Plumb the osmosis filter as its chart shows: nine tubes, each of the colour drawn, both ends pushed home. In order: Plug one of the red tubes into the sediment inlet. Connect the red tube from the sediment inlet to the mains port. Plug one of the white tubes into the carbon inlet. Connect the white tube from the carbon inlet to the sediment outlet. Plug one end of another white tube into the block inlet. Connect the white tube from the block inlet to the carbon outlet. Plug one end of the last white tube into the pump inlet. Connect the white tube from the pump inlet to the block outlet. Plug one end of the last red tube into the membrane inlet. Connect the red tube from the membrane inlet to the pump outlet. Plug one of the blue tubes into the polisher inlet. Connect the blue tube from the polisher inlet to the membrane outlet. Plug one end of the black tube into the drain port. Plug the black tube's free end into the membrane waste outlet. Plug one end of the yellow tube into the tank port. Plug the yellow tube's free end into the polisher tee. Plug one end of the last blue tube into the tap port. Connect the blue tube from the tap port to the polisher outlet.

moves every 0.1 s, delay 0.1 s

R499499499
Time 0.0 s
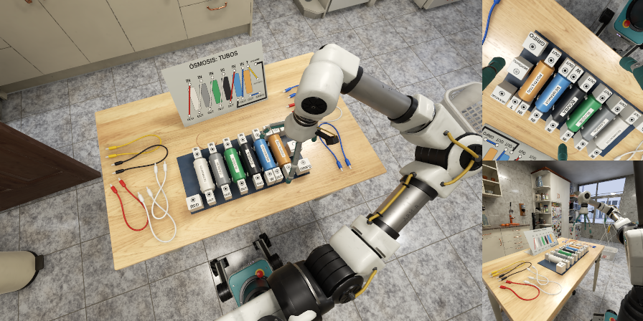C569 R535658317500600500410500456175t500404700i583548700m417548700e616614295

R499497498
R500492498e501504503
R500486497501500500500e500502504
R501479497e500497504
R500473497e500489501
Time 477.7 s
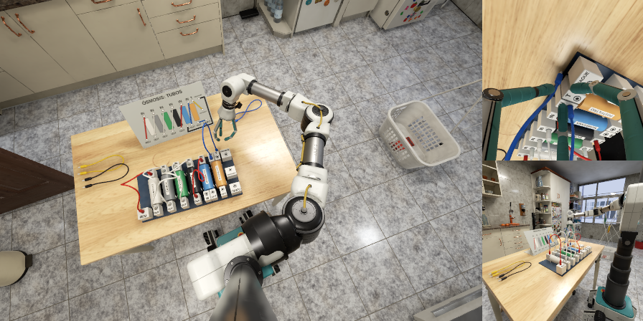C569 R473749376478593469525475407027t500480699i517510700m483510699e565673353

R487512495
hold
hold
R499500498
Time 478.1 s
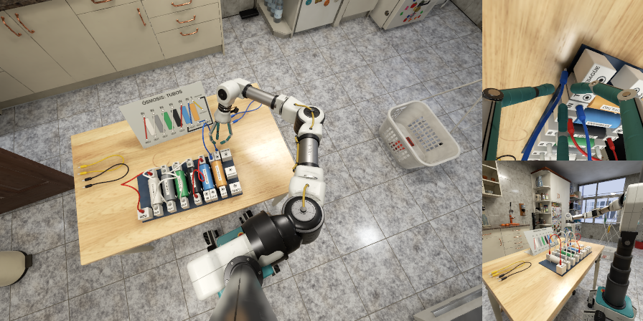C569 R468755374478591466519470406027t500480699i517510700m483510699e560677354

R500499498500500500500
hold
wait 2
R497505496
R494511494
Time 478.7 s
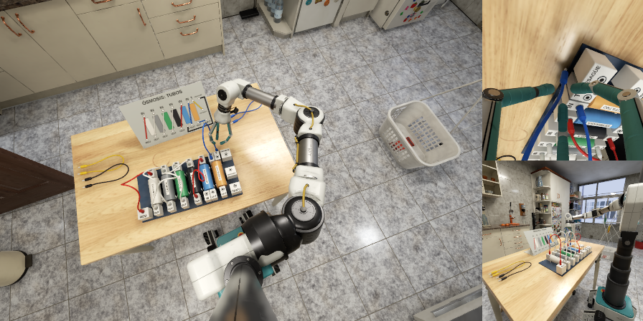C569 R468755374477591466519470407027t500480699i517510700m483510699e560677354

R492517491
R491518491
R493517492
R495514493
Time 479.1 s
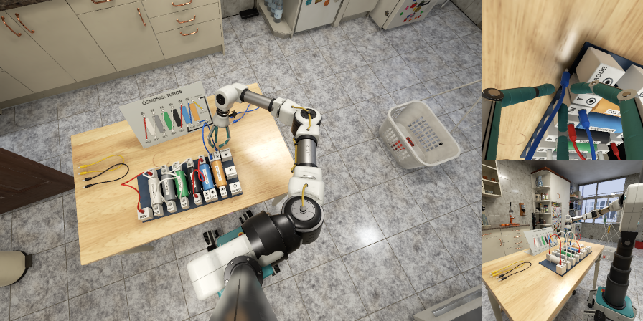C569 R465761372478591466519470407027t500480699i517510700m483510699e559679354

R496510494
R497506496
hold
hold
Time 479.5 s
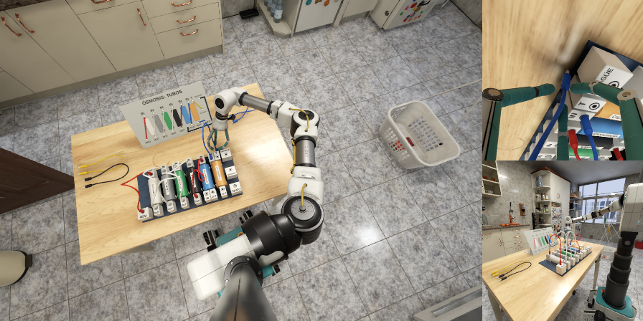C569 R464764371477591466519470407027t500480699i517510700m483510699e558681353

hold
Rt500505500i495498500m504497500
hold
Rt500505500i495497500m504497500
Rt500505500i495497500m504498500
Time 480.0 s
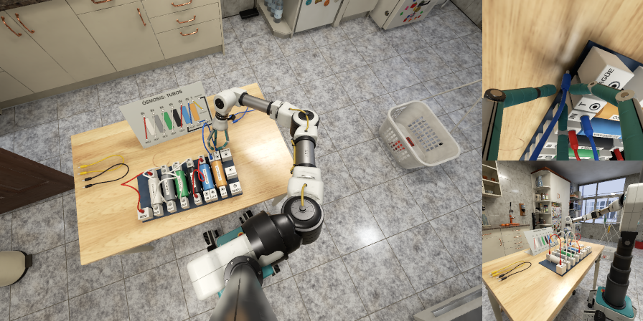C569 R464764371477591466519470407018t500485699i513508700m487508699e558681353

Rt500505500i495497500m504498500
Rt500505500i495497500m504498500
Rt500505500i495497500m504498500
Rt500505500i495497500m504498500
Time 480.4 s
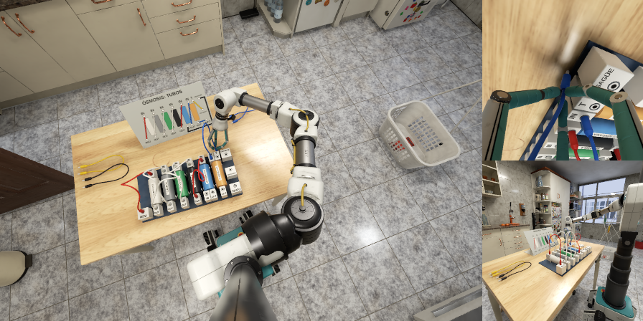C569 R464764371477591466519470407008t500490699i508505700m490506699e558681353

Rt500505500i494497499m505497500
Rt500506500i493496499
Rt500507499m506497499
Rt500504499i495497498m504498499
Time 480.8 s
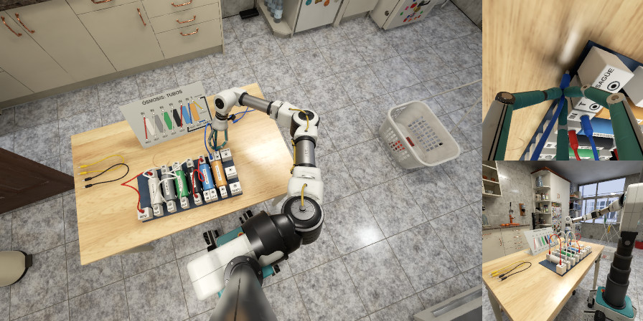C569 R464764371477591466519470407004t500493701i507504701m492505701e558681353

Rt500510496i487492494m512492495
Rt500517493i479487490m520488491
Rt500521491i474485487m525485488
hold
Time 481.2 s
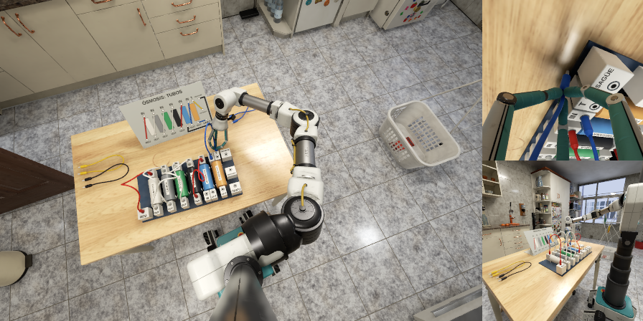C569 R464764371477591466519470407003t500493701i507505701m492505701e558681353

hold
hold
R501491500
R504483503
R507472506501500501500
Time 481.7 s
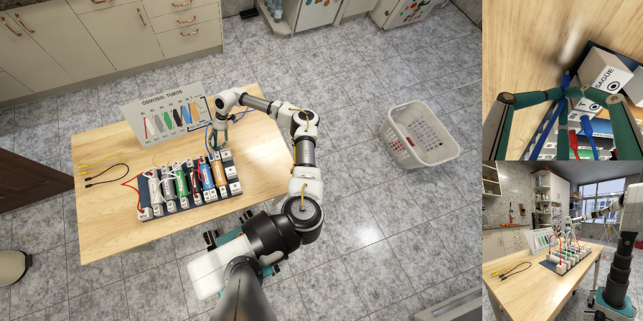C569 R464764371478591466519470407003t500494701i507505701m492505700e558681353

R511464507502500500500
R516458508504500500500
R521455508506500499500
R525453506508500499500
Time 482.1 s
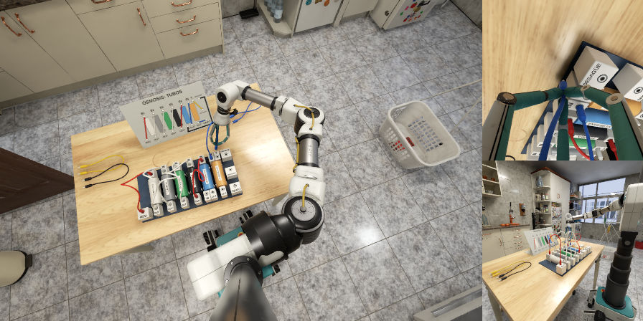C569 R468754373477592468519472406003t500494701i507505701m492505700e562676354

R528452501510500498500
R530453493511500497500
R530454484512500496500
R529458472513501495500e536472488
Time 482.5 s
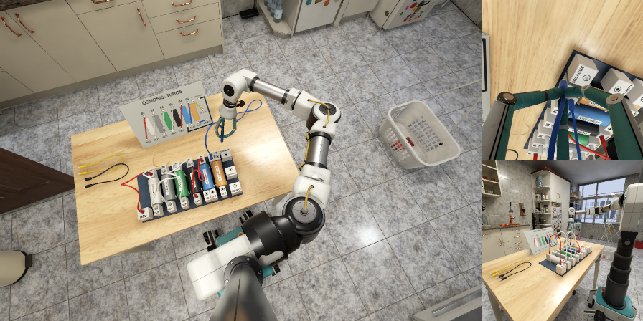C569 R477739375479595478518482403003t500494701i507505701m492505700e572668352

R527463462512503493500
R522471453510507492500
R516478448508511490500
R509487443505515490500
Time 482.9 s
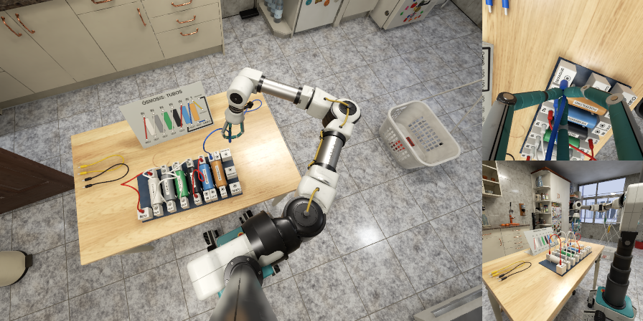C569 R486726366485599493514495401003t500494701i507505701m492505700e583659348

R503493440503519490500
R496499439501521491500
R491503440500523493500
R485508443499524495500e469503513
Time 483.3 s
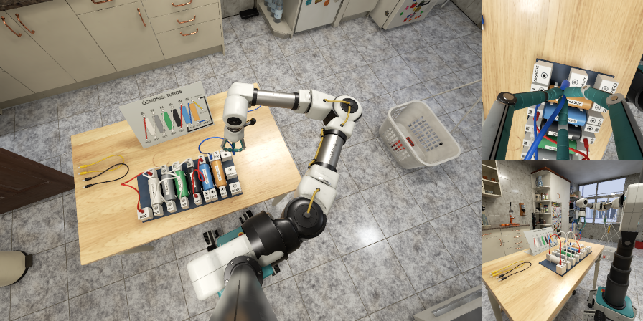C569 R489723347495600501494500400003t500494701i507505701m492505700e580656350

R481511445499525497500e465505513
R478512447499525499500e461507512
R476514450500524500500e460509512
R474515454500522500500
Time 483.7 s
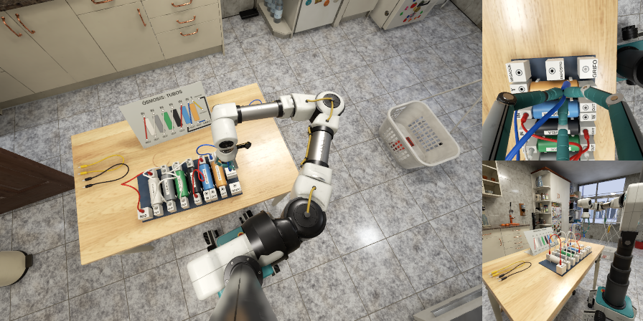C569 R484727329500600501467501406003t500494701i507505701m492505700e567658355

R472516459499519500500
R470517466499516500500
R469519472499513501500
R470520477500510501500
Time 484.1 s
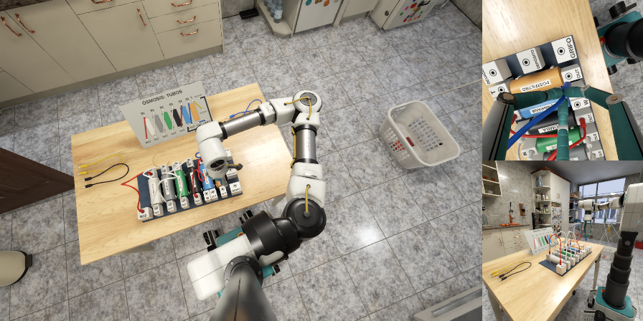C569 R475732315500600501446501416003t500494701i507505701m492505700e551662359

R471520482500508501500
R476519486500506500500
R480517490500504500500
R486513493
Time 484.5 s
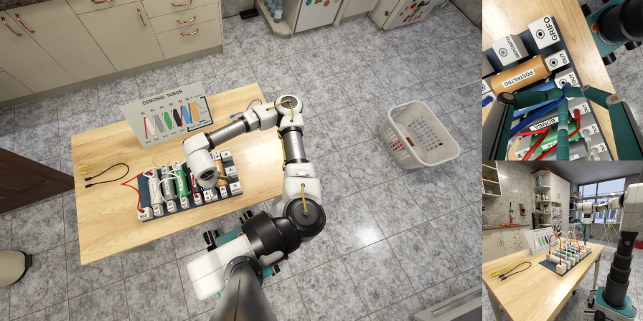C569 R466739309500600500437500422003t500494701i507505701m492505700e538667359

R491509496
hold
hold
hold
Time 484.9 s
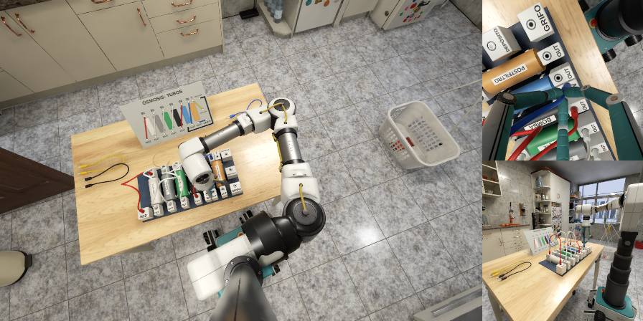C569 R462743308500600500436500423003t500494701i507505701m492505700e534670358

hold
R502502504
R506506508
R508509512
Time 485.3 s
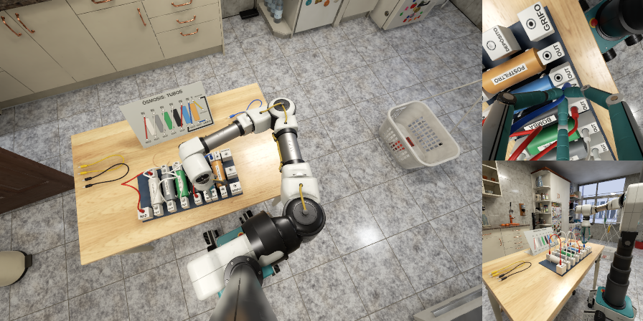C569 R462743308500600500436500423003t500494701i507505701m492505700e535670358

R507510511
R503510507
R500510503
R498508498
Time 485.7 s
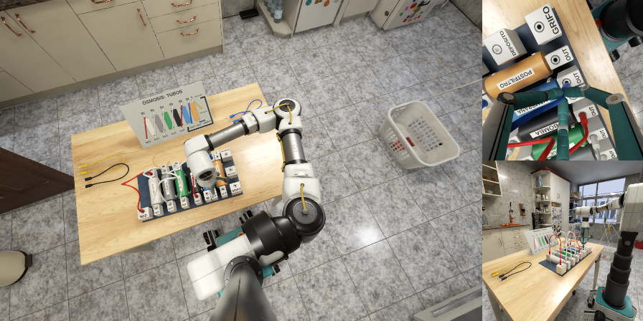C569 R464747312500600500436500423003t500494701i507505701m492505700e540671358

R497506495
R497503492
R497502491
R498501492
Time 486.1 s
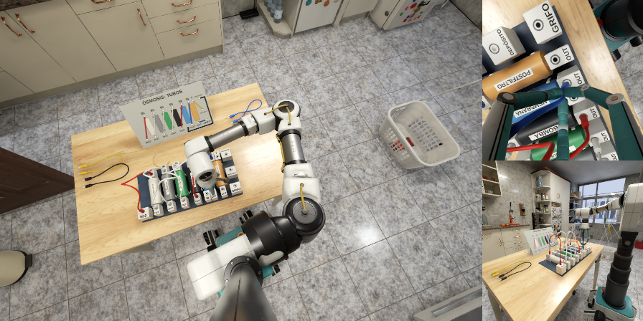C569 R464749312500600500436500423003t500494700i507505701m492505700e539673358

hold
hold
hold
hold
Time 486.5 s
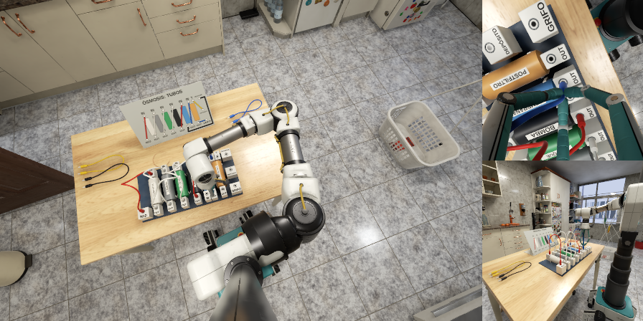C569 R463749310500600500436500423003t500494700i507505701m492505700e537673358

Rt500518493i477486489m522486490
Rt500515494i481488491m518489492
R500502498t500513495i484490493m515490494
R500503498t500511496i486491494m513491495
R500504498t500510496i487492494m512492495
Rt500509497i488492495m511493496
Ri489492495m510494496
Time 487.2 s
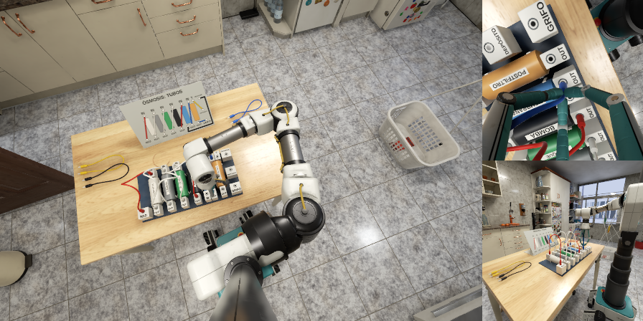C569 R463749310500600500436500423003t500494700i507505701m492505701e537673358

Rt500508497i490493496
hold
Rt500507498m509495497
hold
Ri491493497
R500503499t500512496i484489494m515492494
R500505499t500519492i475484488m524487489
R500507498t500525489i468480483m531482484
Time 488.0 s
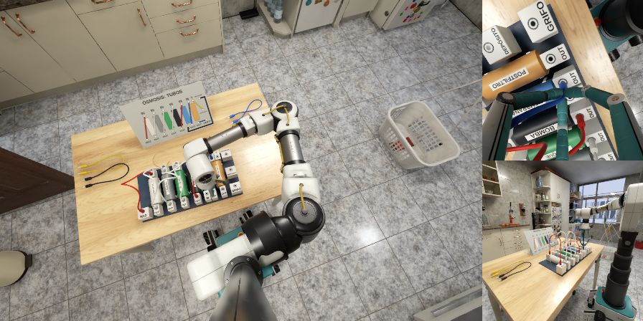C569 R463750310499600500436500423003t500494700i507505701m492504701e537673358

R500509498
R501510498e503501500
R501510499e502502499
R501510499
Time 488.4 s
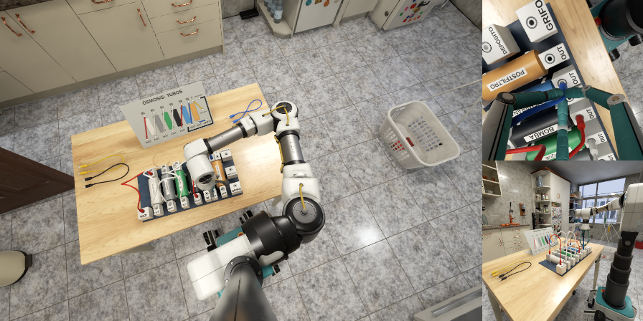C569 R463751310499600500436500423003t500495700i506506700m492505700e537674358

Rt500520492i474483487m526485488
Rt500514495i481487492m519489492
Rt500515494i480486491m520489491
Rt500517494i478485490m522488491
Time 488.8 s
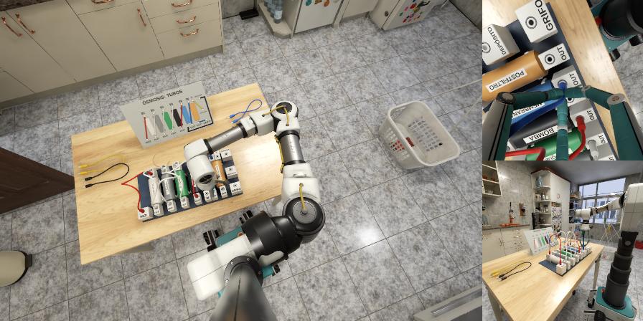C569 R463752310499600500436500423003t500494700i506506700m492504700e537674358

Rt500518493i477485489m523487490
Rt500519493i475484489m524487489
R500505499t500521492i474484488m526486488
R500506499t500522491i473483487m527486487
R501512499t500523491i472482486m528485487
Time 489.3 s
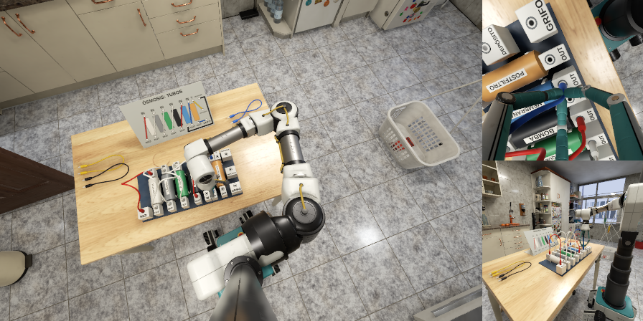C569 R463752310499600500436500423002t500494700i506505700m492504700e537674358

R501519499t500524490i470481485m530484485
R501524499t500522491i473483487m527486487
R502528499t500516494i480487491m520489491
R502528500t500510497i487491496m514494496
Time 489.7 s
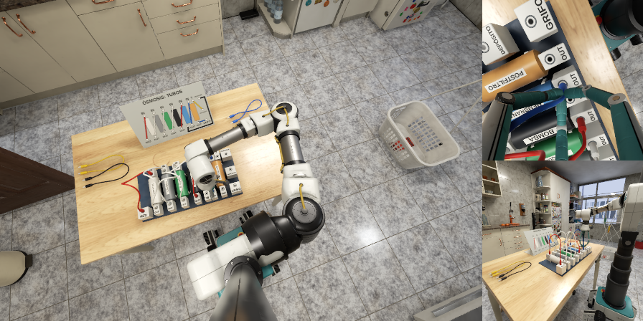C569 R462753311498600501436499423002t500495699i506506699m491503699e537675359

Rm513495497
hold
R497510497i485494495m514500496
R496491495t500510496i484495494m515499495
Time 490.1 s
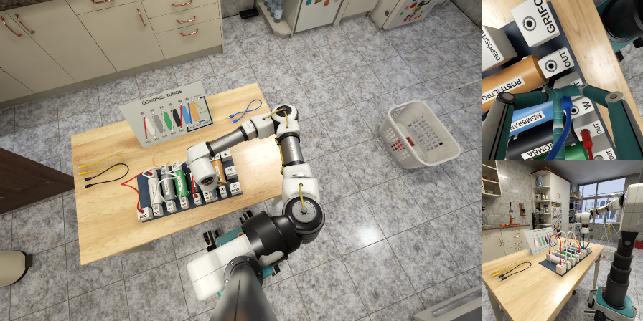C569 R464759310500600500436500423001t500495699i507500700m492497699e538678356

R496482495t500512496i483494494m516498495
R495482496t500513496i481493493m518498494
R496487496t500514495i480492492m519497493
Rt500515494i479492490m520496492
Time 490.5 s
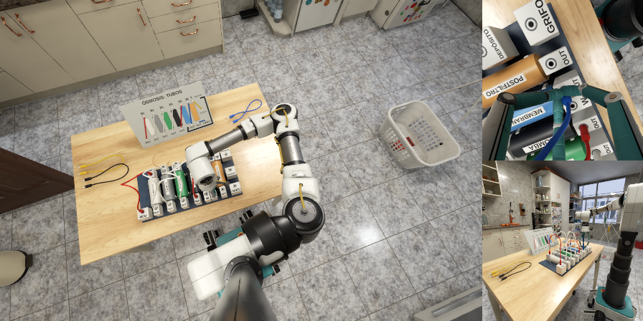C569 R464756310500600501436501423000t500496700i507500701m492497699e537676357

Rt500516494i477491490m521495492
Rt500517493i476490489m523495491
Rt500518493i475489488m524494490
R498498498t500519492i474489487m525493489
R500499500i472488486m526493488
R501498501t500520491i471487485m528492487
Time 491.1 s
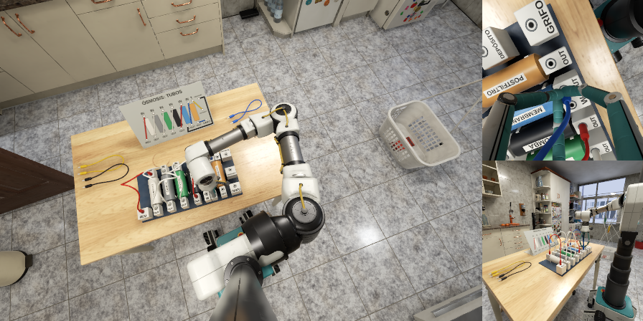C569 R464755310500600501436501423000t500496699i506500700m493496699e537676357

R501495500t500521491i470486485m529491487
R500491500t500521491i469484484m530490486
R499488499t500521491i469483483m530490485
R498489498t500517492i473484485m526491487
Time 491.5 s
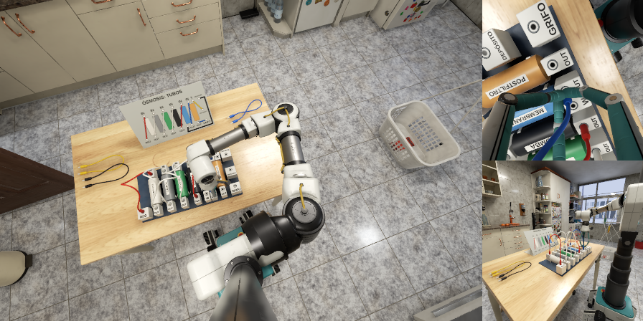C569 R465754310500600500436500423000t500499698i505503700m493497699e539675357

Rt500503497i488492492m513499494
Rt500488501i505501498m497508500
Rt500483502i511505499m491511501
Rm491512501
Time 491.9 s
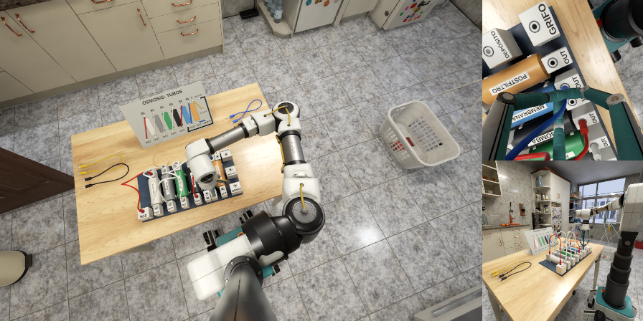C569 R465752311500600500436500423000t500497697i506504699m492498698e539674358

R500499499m492510501
Rm497504500
Ri501500500m501500500
R498498498
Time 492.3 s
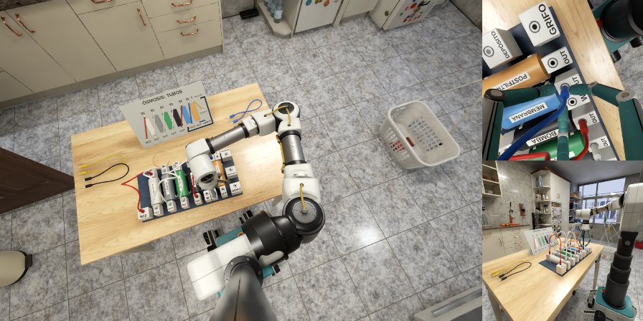C569 R465752311500600500436500423024t500482700i515509699m483511700e539674358

R496495497
R495494497m500499500
R496495497
hold
